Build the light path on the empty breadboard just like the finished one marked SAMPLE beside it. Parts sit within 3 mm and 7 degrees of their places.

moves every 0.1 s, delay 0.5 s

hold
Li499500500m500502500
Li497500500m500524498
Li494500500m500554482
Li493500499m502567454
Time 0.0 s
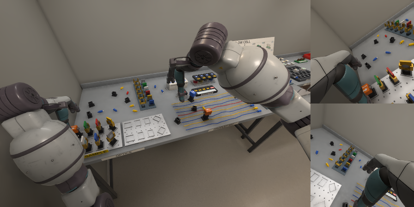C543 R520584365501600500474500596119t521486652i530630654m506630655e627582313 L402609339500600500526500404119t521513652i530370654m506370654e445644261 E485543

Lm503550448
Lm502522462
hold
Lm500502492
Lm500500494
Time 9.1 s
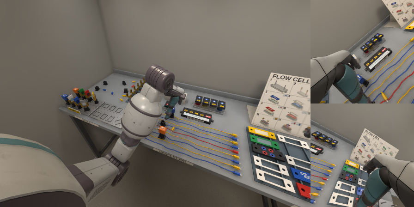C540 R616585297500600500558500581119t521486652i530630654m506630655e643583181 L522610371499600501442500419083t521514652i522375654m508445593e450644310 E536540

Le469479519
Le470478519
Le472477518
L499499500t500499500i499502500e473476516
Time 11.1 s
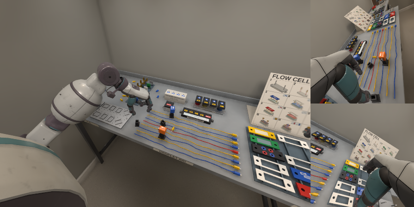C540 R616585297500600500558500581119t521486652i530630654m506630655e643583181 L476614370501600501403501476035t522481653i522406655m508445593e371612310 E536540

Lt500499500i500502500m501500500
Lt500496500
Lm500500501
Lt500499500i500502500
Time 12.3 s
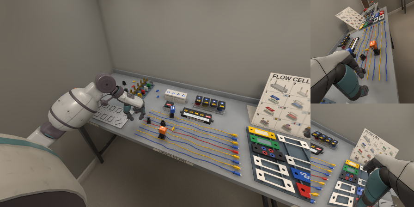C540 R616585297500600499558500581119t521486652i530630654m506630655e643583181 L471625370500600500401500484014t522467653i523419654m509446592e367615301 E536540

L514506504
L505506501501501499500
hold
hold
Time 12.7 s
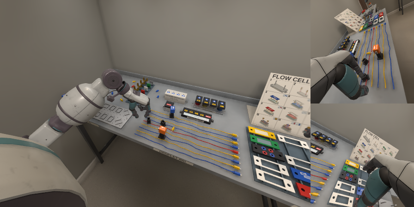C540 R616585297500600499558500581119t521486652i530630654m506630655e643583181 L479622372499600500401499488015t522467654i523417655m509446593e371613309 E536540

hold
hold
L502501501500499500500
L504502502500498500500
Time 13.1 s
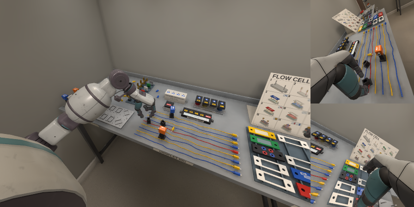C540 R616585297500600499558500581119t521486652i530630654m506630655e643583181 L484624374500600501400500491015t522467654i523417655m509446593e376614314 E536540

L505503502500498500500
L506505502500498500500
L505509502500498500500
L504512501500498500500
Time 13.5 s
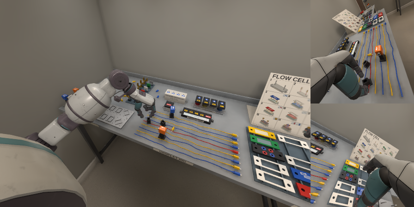C540 R616585297500600499558500581119t521486652i530630654m506630655e643583181 L484624374500600501400500491015t522467654i523417655m509446593e376614313 E536540

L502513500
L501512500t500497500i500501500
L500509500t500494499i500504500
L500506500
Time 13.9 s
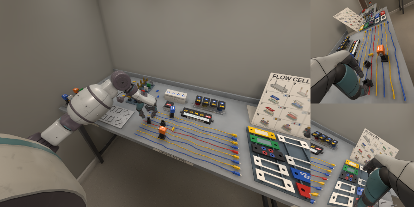C540 R616585297500600499558500581119t521486652i530630654m506630655e643583181 L486626375500600501401500488015t522467654i523417655m509446593e377615314 E536540

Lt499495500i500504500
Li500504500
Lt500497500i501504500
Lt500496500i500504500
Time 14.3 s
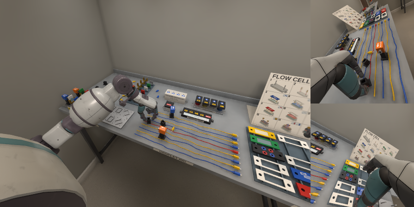C540 R616585297500600499558500581119t521486652i530630654m506630655e643583181 L487631375500600500401500487014t522466654i523417655m509446593e378617312 E536540

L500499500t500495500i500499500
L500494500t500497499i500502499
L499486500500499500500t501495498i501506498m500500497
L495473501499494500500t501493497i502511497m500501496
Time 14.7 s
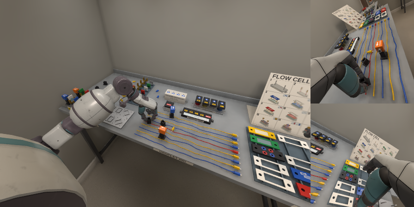C540 R616585297500600499558500581119t521486652i530630654m506630655e643583181 L487632375500600501401500487006t521460653i523422655m509446593e378618311 E536540

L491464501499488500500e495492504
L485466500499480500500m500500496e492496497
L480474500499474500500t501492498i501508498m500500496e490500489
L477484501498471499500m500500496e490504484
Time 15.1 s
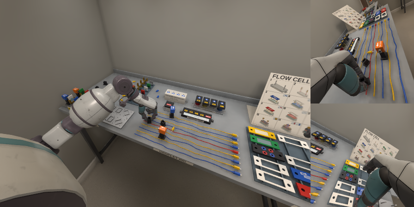C540 R616585297500600499558500581119t521486652i530630654m506630655e643583181 L487631375500600501401500486003t521458653i523422655m509446593e378617312 E536540

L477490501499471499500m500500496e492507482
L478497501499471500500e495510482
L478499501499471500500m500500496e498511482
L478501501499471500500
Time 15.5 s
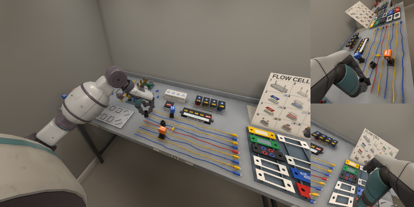C540 R616585297500600499558500581119t521486652i530630654m506630655e643583181 L482617375500600499406500465002t521458653i524425654m509446588e376614313 E536540

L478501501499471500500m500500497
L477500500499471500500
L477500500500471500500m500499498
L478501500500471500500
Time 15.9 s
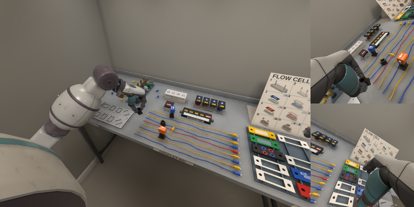C540 R616585297500600500558500581119t521486652i530630654m506630655e643583181 L473613376503600498429500429002t521458653i524425655m509446583e372617305 E536540

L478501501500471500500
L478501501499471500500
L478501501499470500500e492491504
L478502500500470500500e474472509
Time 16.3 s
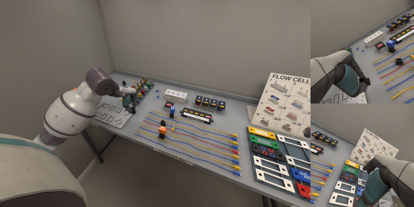C540 R616585297500600499558500581119t521486652i530630654m506630655e643583181 L463613376506600498465500406002t521458653i524425655m509446580e372622299 E536540

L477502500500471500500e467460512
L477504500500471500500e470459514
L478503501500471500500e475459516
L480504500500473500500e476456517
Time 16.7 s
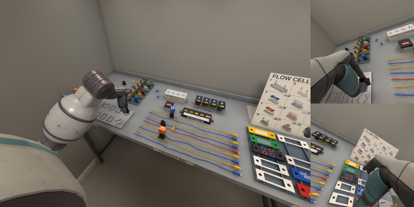C540 R616585297500600499558500581119t521486652i530630654m506630655e643583181 L454613376508600500508499400003t521458653i524424655m509445579e375626295 E536540

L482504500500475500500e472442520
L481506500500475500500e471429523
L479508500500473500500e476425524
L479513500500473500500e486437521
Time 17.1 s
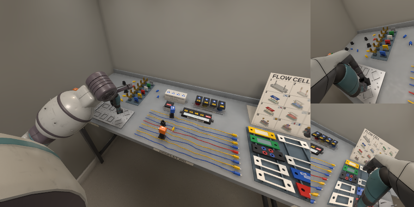C540 R616585297500600500558500581119t521486652i530630654m506630655e643583181 L444614376509600505549500413003t521458653i524424655m509445579e363613299 E536540

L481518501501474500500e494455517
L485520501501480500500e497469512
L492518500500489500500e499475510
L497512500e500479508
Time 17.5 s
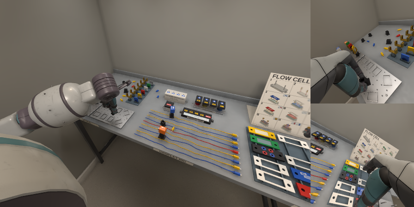C540 R616585297500600499558500581119t521486652i530630654m506630655e643583181 L436617377507599509577500437003t521458653i524425655m509445579e352589307 E536540

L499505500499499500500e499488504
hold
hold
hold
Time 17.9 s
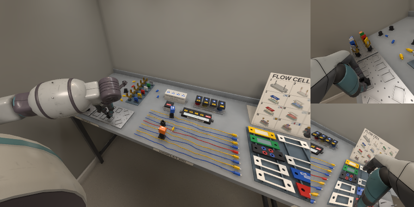C540 R616585297500600499558500581119t521486652i530630654m506630655e643583181 L429624377505599512594500465003t521458653i524424655m509445579e348569313 E536540

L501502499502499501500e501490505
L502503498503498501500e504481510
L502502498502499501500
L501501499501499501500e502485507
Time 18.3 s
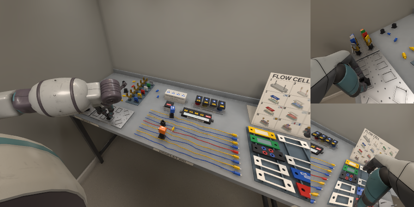C540 R616585297500600499558500581119t521486652i530630654m506630655e643583181 L428627377505599511594499467003t521458653i524424655m509445579e348564315 E536540

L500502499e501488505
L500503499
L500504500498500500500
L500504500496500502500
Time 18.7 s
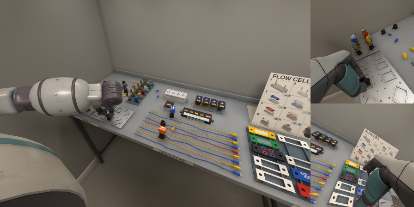C540 R616585297500600499558500581119t521486652i530630654m506630655e643583181 L429627376504599514595501468003t521458653i524424655m509445579e349560317 E536540

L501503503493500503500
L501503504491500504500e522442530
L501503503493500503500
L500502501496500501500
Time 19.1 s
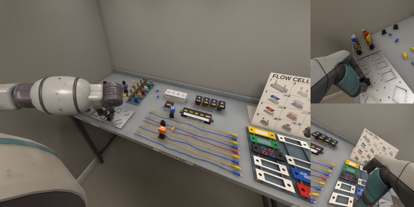C540 R616585297500600499558500581119t521486652i530630654m506630655e643583181 L429628376503599515595502469003t522458653i524425655m509445579e350555319 E536540

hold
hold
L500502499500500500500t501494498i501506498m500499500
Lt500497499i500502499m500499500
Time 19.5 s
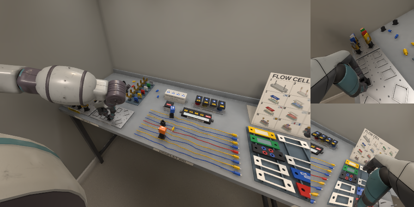C540 R616585297500600499558500581119t521486652i530630654m506630655e643582181 L429629377498600505595503469003t522458653i524425654m509445579e355539328 E536540

Lt499500500i500499500m500501500
L499501500t500501500m500501500
hold
L499495500t500501500i500499500
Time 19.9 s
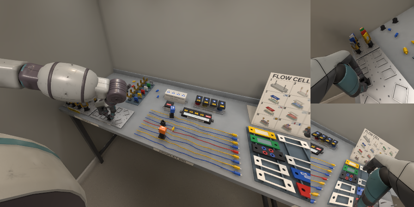C540 R616585297500600499558500581119t521486652i530630654m506630655e643583181 L429629377498600503595503469003t522459653i524425654m509445579e358535330 E536540

L500489500t500501500
L501481504t500505500i499495500m500500501
L502476511500499500500t500509500i499492500m500501507
L503478525500496500500m500500507
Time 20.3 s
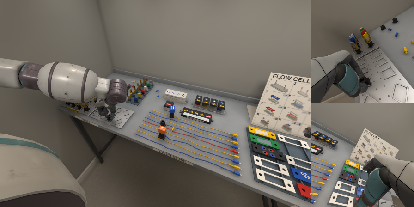C540 R616585297500600499558500581119t521486652i530630654m506630655e643583181 L429629377498600503595503469005t521460653i524424655m509445579e358534330 E536540

L504483539500495500500i499495500m500500507
L506489548499494500500m500500508
L507493551499493500500
L507495552500493500500
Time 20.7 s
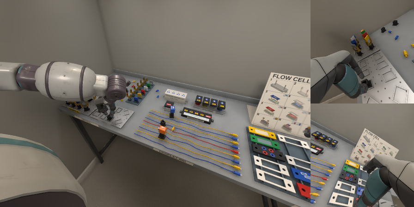C540 R616585297500600499558500581119t521486652i530630654m506630655e643583181 L429624378498600503595503469009t521463653i524421655m509445579e356538328 E536540

L506497551500494499500m499499502
L505499551500494499500
L505499551501493500500
L506500552501493500500
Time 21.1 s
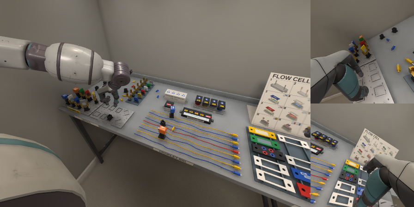C540 R616585297500600499558500581119t521486652i530630654m506630655e643583181 L431618394498600502597502476019t521469653i522414655m509446590e365522335 E536540

L506501552501493499500
L505502551500494499500
L505504550500494500500
L505507547501494500500
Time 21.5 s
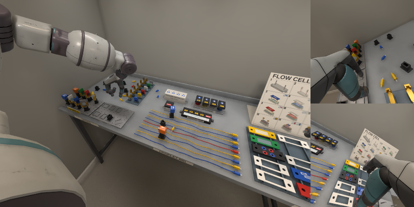C540 R616585297500600499558500581119t521486652i530630654m506630655e643583181 L434617416499600501599501486019t521470653i522414655m508446592e382511346 E536540

L504511541501495500500
L501512527501497500500
L500512512
L498507503
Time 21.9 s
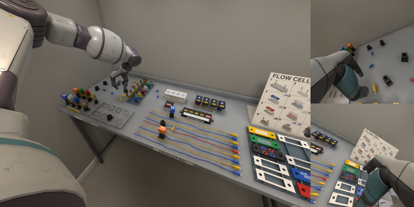C540 R616585297500600499558500581119t521486652i530630654m506630655e643582181 L437617438500600500600500496019t521470653i522414655m508445593e400510355 E536540

hold
L498500499501499500500
hold
hold
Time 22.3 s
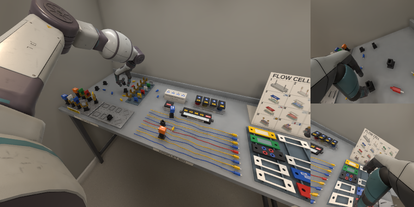C540 R616585297500600499558500581119t521486652i530630654m506630655e643582181 L439622452500600499600500502019t521470653i522414655m508445593e417517362 E536540

L501504500500498500500
L502509499500496500500
L502515499
L501518500500498500500t500499500i500501500
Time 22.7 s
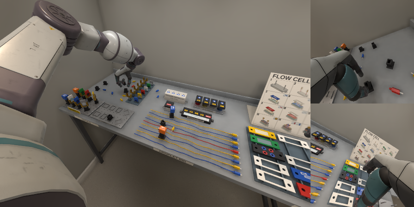C540 R616585297500600499558500581119t521486652i530630654m506630655e643583181 L439624453500600500600500503019t521470653i522414655m508445593e418518363 E536540

L500515501t500496500i500504500
L500510500
L500504500t500496500i501504500
Lt500497500i501505500
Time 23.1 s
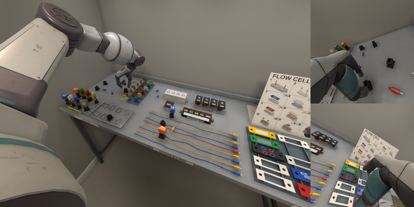C540 R616585297500600499558500581119t521486652i530630654m506630655e643583181 L440626452500600500600500507019t521470653i522414655m508445593e419520363 E536540

Lt500497500
Lt500497500i500504500
Lt500497500i500504500
Lt500501500i500501500
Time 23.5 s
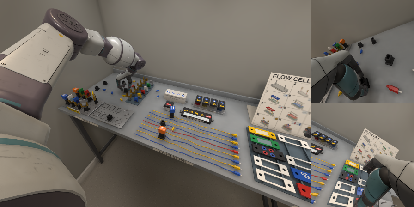C540 R616585297500600499558500581119t521486652i530630654m506630655e643582181 L440632452500600500600500508015t522467653i523416655m508445593e421523364 E536540

Lt500497499i500504499m500500499
Lt500493498i501507498m501501496
Lt501491498i501508498
Lm500500496
Lt501491498i501508498m500500496
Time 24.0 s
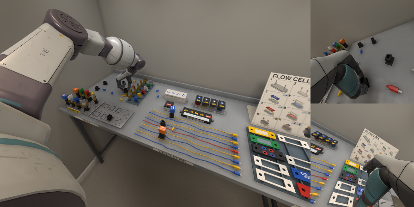C540 R616585297500600499558500581119t521486652i530630654m506630655e643582181 L440632453500600500600500508009t522463653i523421655m508445593e421523364 E536540

Lm500500496
L500499500m500500496
L500494500
L501485498500501500500m500500496
L502472493501504500500
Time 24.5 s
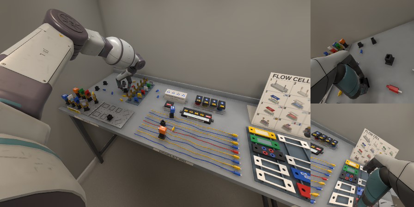C540 R616585297500600499558500581119t521486652i530630654m506630655e643583181 L440632453500600500600500508008t522462653i523423655m509446589e421523364 E536540

L503462486501508500500m500500496e472475488
L503461473501514500500
L505466461502521500500
L507477452502526499500m500498499
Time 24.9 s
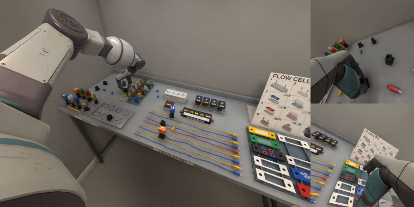C540 R616585297500600499558500581119t521486652i530630654m506630655e643582181 L440631452500600500600500508008t522462653i523423655m509446584e421523364 E536540

L509485449502528499500
L509494448502529499500
L509498448502529498500
L509503448501529497500
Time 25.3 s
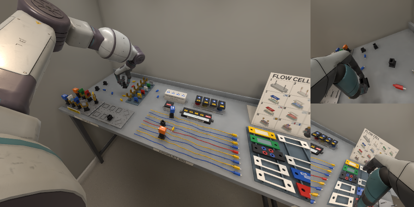C540 R616585297500600499558500581119t521486652i530630654m506630655e643583181 L441617447500600502600500496008t522462653i523423655m509446580e409513359 E536540

L508506450501528497500
L507508459501523498500
L505510470501517498500
L504511477500513498500
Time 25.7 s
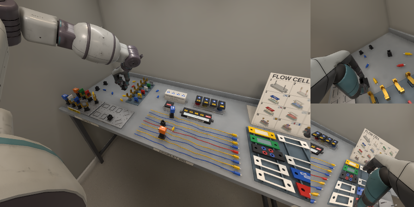C540 R616585297500600500558500581119t521486652i530630654m506630655e643583181 L444609426502600507590501457008t522462653i523423655m509444579e385508347 E536540

L505512478499513498500
L504518477500513498500e479577471
L503529476501513498500e484568469
L501531481501510499500e489546475
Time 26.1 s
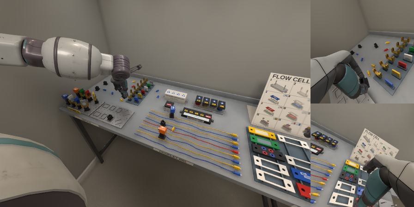C540 R616585297500600500558500581119t521486652i530630654m506630655e643583181 L448611406508599508567501426008t522462653i523423655m509444579e363523333 E536540

L501524491500505500500
L500515498
hold
L499502500500500499500
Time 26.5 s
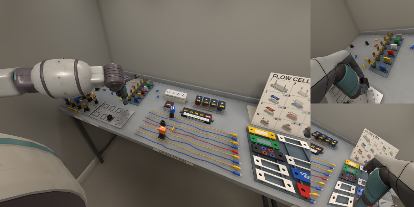C540 R616585297500600499558500581119t521486652i530630654m506630655e643583181 L450616396511599506550500414008t522462653i523423655m509444579e352551322 E536540

hold
hold
hold
L501502500501500500500
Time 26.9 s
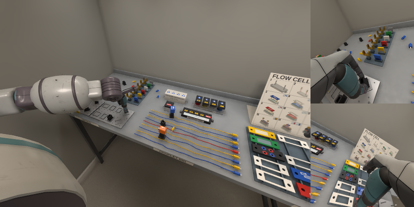C540 R616585297500600500558500581119t521486652i530630654m506630655e643583181 L450626391512599506542500409008t522462653i523423655m509444579e349562317 E536540

L500503500502500499500
L499504500
L499504500
L500504500499500502500
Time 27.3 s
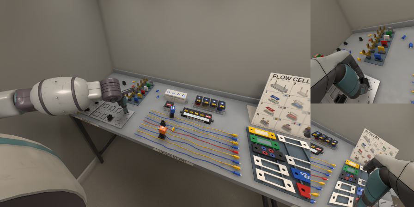C540 R616585297500600499558500581119t521486652i530630654m506630655e643583181 L450626391513599506542500409008t522462653i523423655m509444579e349564316 E536540

L501504500498500504500e505476515
L504503501498500505500e510452526
L503502501498500505500
L500501501498499506500e522422534
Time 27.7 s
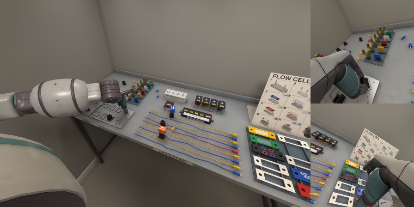C540 R616585297500600499558500581119t521486652i530630654m506630655e643583181 L450627391514599507542501409008t522462653i523423655m509444579e348566314 E536540

L499500501498499506500e530423531
L502502501498500505500e531440526
hold
L500502501499500501500
